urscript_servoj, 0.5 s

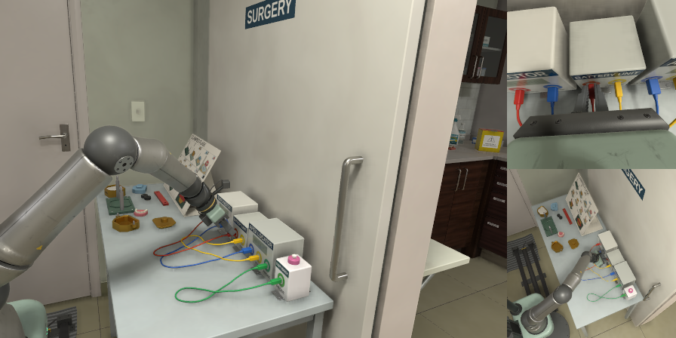R joints 12 40 48 98 -81 41 -98, 675 193 59, 63 -2 -77, -3 -100 0, 11. Torso joints 387. Camera 232 -765 549, 46 85 -25, 89 -46 5
servoj([0.2161, 0.6899, 0.8422, 1.7064, -1.4213, 0.7108, -1.7176])
rq_move(230)
set_torso([0.387])

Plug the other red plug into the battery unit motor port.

servoj([0.2182, 0.6881, 0.8435, 1.7075, -1.4190, 0.7109, -1.7199])
rq_move(193)
